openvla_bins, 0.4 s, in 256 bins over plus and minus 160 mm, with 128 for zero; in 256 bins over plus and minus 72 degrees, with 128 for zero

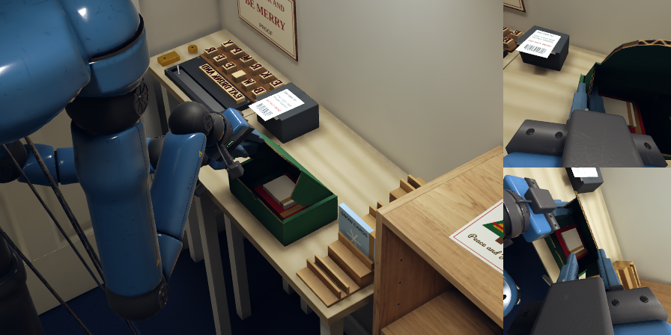R -5 -48 1681, 46 14 88, 69 -67 -26, 34. L -4 -46 1858, 79 -8 61, 57 46 -68, 7. Base. Camera 1284, -7 -76 -65

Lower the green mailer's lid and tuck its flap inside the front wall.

127 111 130 118 123 118 92 128 128 128 128 128 128 19 128 128 128
